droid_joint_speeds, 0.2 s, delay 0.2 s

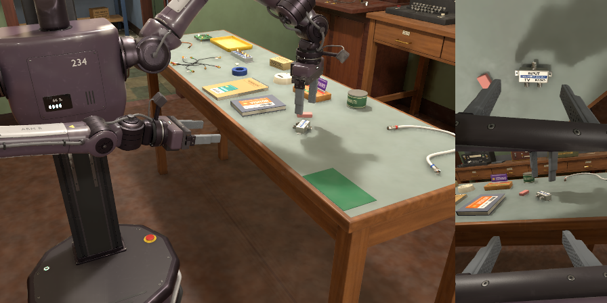R joints 84 8 -104 110 1 -9 -99, 288 303 846, -8 97 -22, 100 9 0, 87. L joints 11 136 -32 98 -67 42 -56, 309 589 876, 0 0 -100, 57 -82 0, 84. Torso joints 507. Camera 1216 -47 1312, -81 35 -47, 41 91 -2

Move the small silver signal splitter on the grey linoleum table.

[0.00, 0.00, 0.00, 0.00, 0.00, 0.00, 0.00, 0.21, 0.08, -0.21, -0.13, 0.15, 0.13, -0.30, 0.25, 0.25, 0.000]
